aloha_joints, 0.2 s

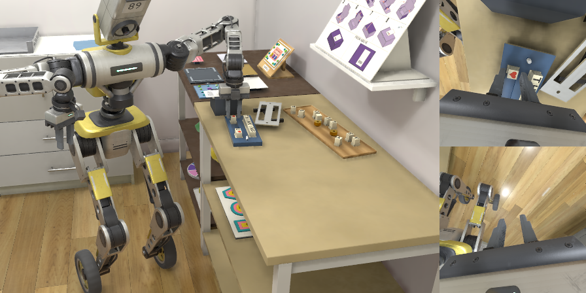R joints 113 77 -101 136 -74 101 -148, 270 -282 103, -12 -6 -99, 47 -88 0, 30. L joints 55 111 -62 141 -86 78 7, 229 374 44, 0 0 -100, 42 91 0, 30. Torso joints 299. Base. Camera 1723 -636 792, -76 48 -44, 53 85 1
[0.965, 1.942, -1.081, 2.455, -1.501, 1.360, 0.120, 0.27, 1.976, 1.337, -1.758, 2.377, -1.285, 1.759, -2.587, 0.27, 0.299, 0.000, 0.000, 0.000]

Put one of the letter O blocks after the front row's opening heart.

[0.976, 1.982, -1.025, 2.388, -1.434, 1.396, -0.036, 0.27, 1.979, 1.336, -1.755, 2.376, -1.280, 1.762, -2.586, 0.27, 0.297, 0.000, 0.000, 0.000]
